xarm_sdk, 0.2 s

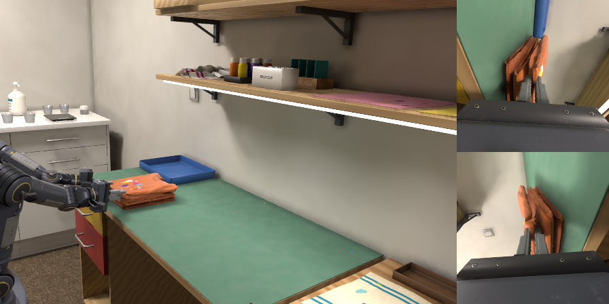R 535 -65 59, 96 20 -17, -17 0 -99, 7. L 536 65 58, 96 -21 -17, 17 -1 99, 7. Base. Camera -38 -1498 615, 58 78 -24, 80 -59 4
right.set_servo_cartesian([535.3, -65.2, 58.8, -99.7, 1.9, -78.4])
right.set_gripper_position(56)
left.set_servo_cartesian([535.9, 65.4, 57.6, 99.6, 1.8, 78.0])
left.set_gripper_position(53)
base.move(0.0, 0.0, 0.0)

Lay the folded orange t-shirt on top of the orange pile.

right.set_servo_cartesian([534.9, -66.0, 58.0, -99.7, 1.9, -78.4])
right.set_gripper_position(46)
left.set_servo_cartesian([535.5, 64.9, 57.5, 99.7, 1.8, 77.9])
left.set_gripper_position(39)
base.move(0.0, 0.1, 0.0)
